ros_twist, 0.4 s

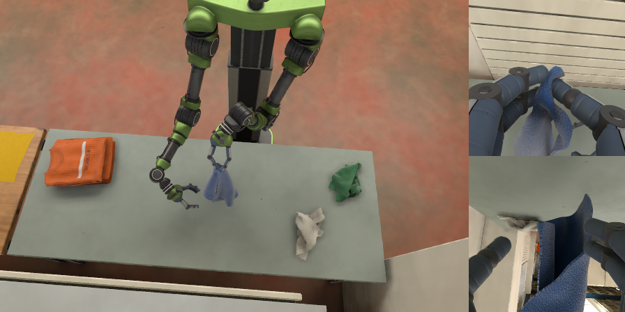R 651 -225 970, -1 82 -57, -98 -13 -16, 69, tips 0 -43 146, 12 43 147, -12 43 147. L 623 -96 1359, 88 0 -48, 0 -100 0, 0, tips 0 9 144, 12 -7 147, -12 -7 147. Base. Camera 1116 -14 2599, -40 -2 -91, -8 100 2

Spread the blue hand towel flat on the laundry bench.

right_twist: {linear: {x: 0.017, y: 0.084, z: 0.006}, angular: {x: -0.03, y: 0.22, z: 0.27}}
right_gripper: {position: 0.042}
right_thumb: {thumb_x: 0.000, thumb_y: 0.024, thumb_z: -0.002}
right_index: {index_x: 0.000, index_y: -0.022, index_z: -0.001}
right_middle: {middle_x: 0.000, middle_y: -0.022, middle_z: -0.001}
left_twist: {linear: {x: 0.000, y: 0.000, z: 0.000}, angular: {x: 0.00, y: 0.00, z: 0.00}}
left_gripper: {position: 0.000}
left_thumb: {thumb_x: 0.000, thumb_y: 0.000, thumb_z: 0.000}
left_index: {index_x: 0.000, index_y: 0.000, index_z: 0.000}
left_middle: {middle_x: 0.000, middle_y: 0.000, middle_z: 0.000}
cmd_vel: {linear: {x: 0.000, y: 0.000}, angular: {z: 0.000}}
